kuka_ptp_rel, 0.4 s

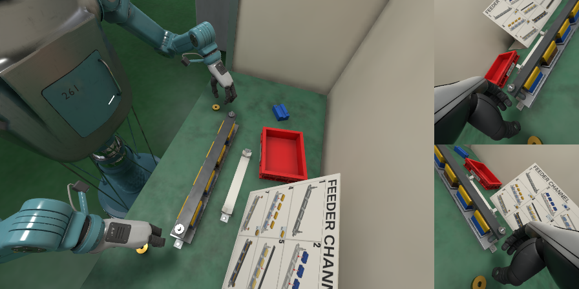R joints 18 35 -4 124 40 -89 7, 457 -275 104, 0 0 -100, 95 32 0, 37, tips 15 21 124, 21 72 125, 4 74 125. L joints 21 37 -10 123 39 -87 11, 463 260 102, 0 1 -100, -95 32 0, 33, tips 16 -24 124, 21 -71 125, 4 -73 125. Torso joints 313. Base. Camera 637 -288 634, -17 53 -83, 94 35 3

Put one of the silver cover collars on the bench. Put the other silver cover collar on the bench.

R: PTP_REL {A1 13.87, A2 -3.64, A3 -9.50, A4 -14.72, A5 7.34, A6 2.41, A7 -14.54}
R: GRIP(34.5)
R: SET_thumb({thumb_x 0.1, thumb_y 2.6, thumb_z 0.1})
R: SET_index({index_x 0.0, index_y -1.6, index_z 0.3})
R: SET_middle({middle_x -0.5, middle_y -1.6, middle_z 0.0})
L: PTP_REL {A1 13.32, A2 -4.08, A3 -7.79, A4 -14.20, A5 8.87, A6 1.90, A7 -15.52}
L: GRIP(35.6)
L: SET_thumb({thumb_x 0.5, thumb_y 1.6, thumb_z -0.4})
L: SET_index({index_x -0.2, index_y -1.4, index_z -0.5})
L: SET_middle({middle_x 0.0, middle_y 0.3, middle_z 0.3})
